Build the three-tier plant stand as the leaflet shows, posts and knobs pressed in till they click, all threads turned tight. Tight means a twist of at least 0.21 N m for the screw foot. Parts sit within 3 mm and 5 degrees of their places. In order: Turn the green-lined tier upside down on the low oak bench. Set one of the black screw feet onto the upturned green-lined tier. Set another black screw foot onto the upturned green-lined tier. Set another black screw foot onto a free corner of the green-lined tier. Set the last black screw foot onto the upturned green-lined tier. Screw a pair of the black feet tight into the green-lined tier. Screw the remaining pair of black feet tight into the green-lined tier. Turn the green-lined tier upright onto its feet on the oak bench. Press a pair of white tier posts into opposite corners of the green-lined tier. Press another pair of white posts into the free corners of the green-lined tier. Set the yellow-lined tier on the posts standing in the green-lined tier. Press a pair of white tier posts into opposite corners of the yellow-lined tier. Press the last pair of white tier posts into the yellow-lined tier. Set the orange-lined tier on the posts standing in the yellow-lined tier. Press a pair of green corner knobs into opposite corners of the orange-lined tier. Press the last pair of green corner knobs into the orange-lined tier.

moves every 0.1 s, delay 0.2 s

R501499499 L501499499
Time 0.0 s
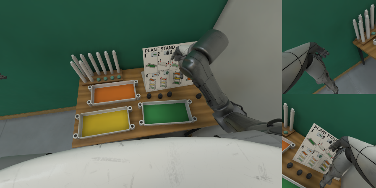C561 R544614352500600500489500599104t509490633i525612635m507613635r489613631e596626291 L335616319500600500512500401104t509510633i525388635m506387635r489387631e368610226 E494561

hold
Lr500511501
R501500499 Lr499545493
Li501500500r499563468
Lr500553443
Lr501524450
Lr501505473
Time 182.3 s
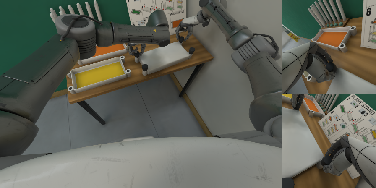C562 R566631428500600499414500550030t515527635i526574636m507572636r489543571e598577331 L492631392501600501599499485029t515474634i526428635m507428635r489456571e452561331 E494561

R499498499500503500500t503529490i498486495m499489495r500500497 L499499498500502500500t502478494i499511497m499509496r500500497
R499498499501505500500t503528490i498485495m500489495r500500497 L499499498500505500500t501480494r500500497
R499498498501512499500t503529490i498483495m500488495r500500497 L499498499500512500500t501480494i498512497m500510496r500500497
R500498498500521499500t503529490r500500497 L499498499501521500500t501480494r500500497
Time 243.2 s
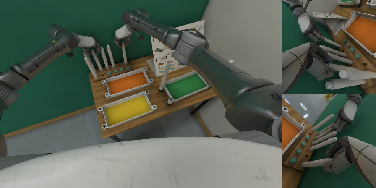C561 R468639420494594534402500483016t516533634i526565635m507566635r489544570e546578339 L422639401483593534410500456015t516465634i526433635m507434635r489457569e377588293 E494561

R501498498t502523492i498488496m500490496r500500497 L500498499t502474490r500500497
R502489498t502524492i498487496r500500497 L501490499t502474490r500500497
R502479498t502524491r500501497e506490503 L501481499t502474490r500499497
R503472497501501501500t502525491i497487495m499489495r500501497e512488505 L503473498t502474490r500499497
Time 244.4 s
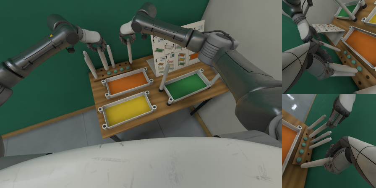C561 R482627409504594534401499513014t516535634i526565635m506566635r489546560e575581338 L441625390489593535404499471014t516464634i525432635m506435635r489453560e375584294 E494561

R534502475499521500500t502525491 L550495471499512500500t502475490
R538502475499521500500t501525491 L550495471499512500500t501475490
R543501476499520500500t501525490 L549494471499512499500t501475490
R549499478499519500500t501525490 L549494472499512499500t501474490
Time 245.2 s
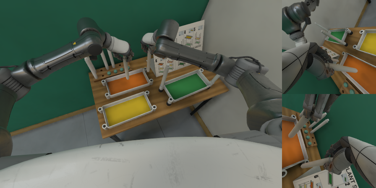C561 R517628392518595527421498561014t516535634i526565635m506566635r489546560e604593320 L482622368500593536400499504014t516464634i525432635m506435635r489453560e387587303 E494561

R560493497499501500500t501524490 L549494471499512500500t501475490
R560491500499499500500t501524491 L549495471499512499500t501475490
R560491501499498500500t501524491 L548495471499512499500t501475490i498515495
R558491501499497500500t501524491 L548495471499511500500t500475490
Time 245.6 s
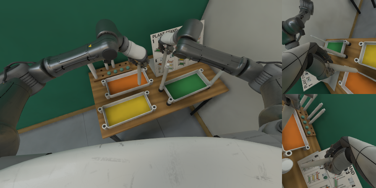C561 R542625391519595525423499563014t516535633i526565635m506566635r489546560e622586310 L502620357506594534402499521014t516464634i525432635m506435635r489453560e398588311 E494561

R558491500t501524491 L548494472499511500500t500475490
R558490500500498500500t501524491 L548494472499512499500t500475490
R558490501500497500500t501524491 L547494471500512499500t500475490
R558490501499497499500t501524491 L547494471500512500500t500475490
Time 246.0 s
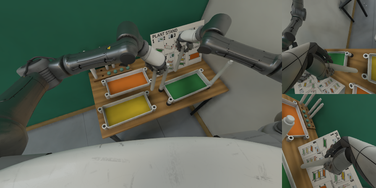C561 R565622392518595525420499560014t516535633i526565635m506566635r489546560e636574299 L522618346511594531407499536014t516464634i526432635m506435635r489453560e413588318 E494561

R558490501499498499500t501524491 L546495472499511500500t500475490m500512495
R558490500499498500500t501524491i497486494 L542497475499510499500t500475490
R558491500499498500500t500524491 L536500478500509499500t500475490
R553492501500498500500t500524491 L521508486500506499500t500475490
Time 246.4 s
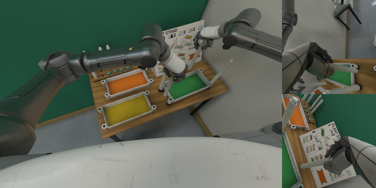C561 R589618393517595525418500557014t516535633i526565635m506566635r489546560e644561290 L542616335516595529414499551014t516464634i526432635m506435635r489453560e429587322 E494561

R544496501500498500500t500524491i497486495e505484492 L508513493t500475490
R527505499t500524491e501496499 L499510498t500475490
R510512499t500524491e499505501 L498503499t500475490
R501510499t500524491 Lt500475490
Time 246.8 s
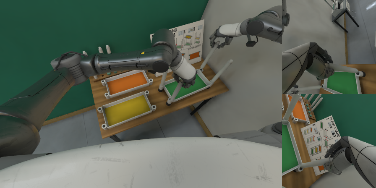C561 R608617394516595526416499555014t516535633i526565635m506566635r489546560e647553286 L547620332518594527417500555014t516464634i526432635m506435635r489453560e434588322 E494561

R500505498500500499500t500524491 Lt500475490
Rt500524491 Lt499475490
Rt500524491 Lt499475490
Rt500524491 Lt499475490
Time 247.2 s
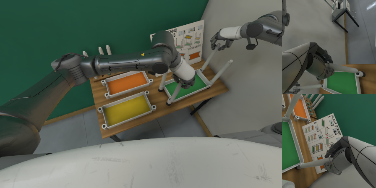C561 R608621394517595525416500555014t516535633i526565635m506566635r489546560e646555286 L547621332518594528417500555014t516464634i526432635m506435635r489453560e434589322 E494561

Rt500524491 Lt499475490
R498498500t500524491 L498499499t499475490
R497498500t500524491m500488494 L497500499t499475491
Rt499524491 Lt499475491
Rt499524491 Lt499475491
R498499499t499524491m499489495 Lt499475490
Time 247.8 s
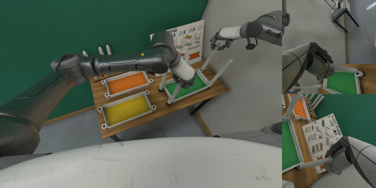C561 R608621394517595525416500555014t516535633i526565635m507566635r489546560e646555287 L547621332518594528417500555014t516464634i526433635m506435635r489453560e434589322 E494561

Rt499524491 Lt499474490
Rt499524491 L499498500t499474490
R499498500t499524491 L499498503t499475490
R499499501t499524491 L499499506t499475490
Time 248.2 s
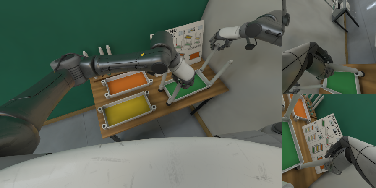C561 R608621394517595525416500555014t516535633i526565635m507566635r489546560e646555287 L547621332518594528417500555014t516464634i526433635m506435635r489453560e434589322 E494561

R499501501t499524491 L499499507t499475490
R499503500t499524491 L499499506t499475490
R499503499t499524491 L499499503t499475490
R499504498t499524491 Lt499475490
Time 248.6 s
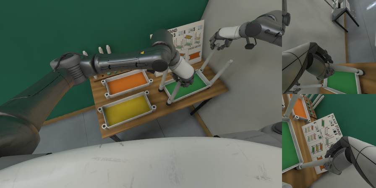C561 R608621395517595525416500555014t516535633i526565635m506566635r489546560e646556287 L547621335518594527417500555014t516464634i526433635m506435635r489453560e434588322 E494561

R499504498t499524491 L499500499t499475490
R499504498t499524491 L499502499t498475490
R499502499t499524491 L499503499t498475490
Rt498524491 L499504499t498475490
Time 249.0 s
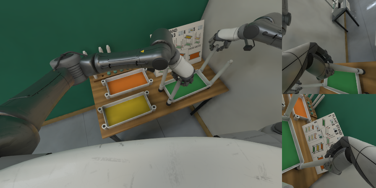C561 R608624395517595525416500555014t516535633i526565635m506566635r489546560e646557287 L547621335518594528417500555014t516464634i526433635m506435635r489453560e434588322 E494561

Rt498524491 L499505499t498475490
Rt498524491 L499505498t498475490
Rt498524491 Lt498475490
Rt498524491 Lt498475490i497515495
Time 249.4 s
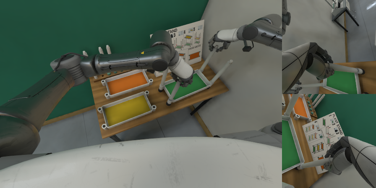C561 R608624395517595525416500555014t516535633i526565635m506566635r489546560e646558287 L547623335518594528417500555014t516464634i526433635m506435635r489453560e434589322 E494561

Rt498524491 Lt498475490
Rt498524491 Lt498475490
Rt498527489i497484494m500487494 L499500499t499472488i498517494m500514494
R500502498t499530488i497483493m500486493 L498502498t499469487i498518493m500515493
